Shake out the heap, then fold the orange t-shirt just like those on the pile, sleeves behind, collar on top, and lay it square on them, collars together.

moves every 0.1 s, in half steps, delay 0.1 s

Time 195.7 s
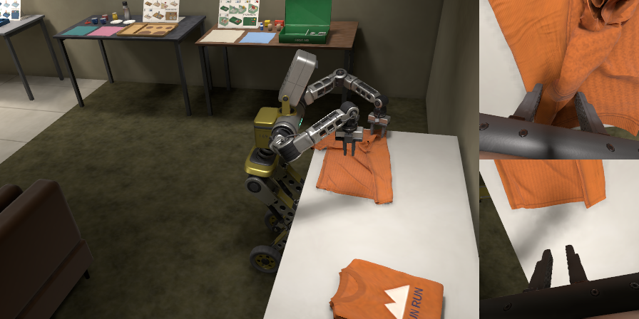C535 R597768627505600499595495470022e532746613 L670833762500600500421500562052e624763816

L500500500500500500490
L500500500500500500490
L500500500500500500490
L500500500500500500490
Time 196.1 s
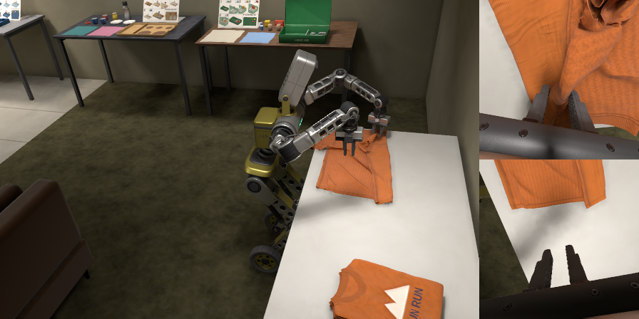C535 R597768627505600499595495470022e532746613 L670833762500600500421500562031e624763816

L500500500500500500490
L500500500500500500490
L500500500500500500490
L500500500500500500490
hold
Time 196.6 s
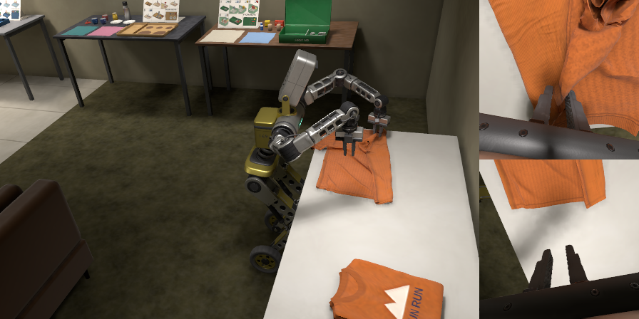C535 R597768627505600499595495470022e532746613 L670833762500600500421500562021e624763816

L500500500500500500492
L500500500500500500494
hold
hold
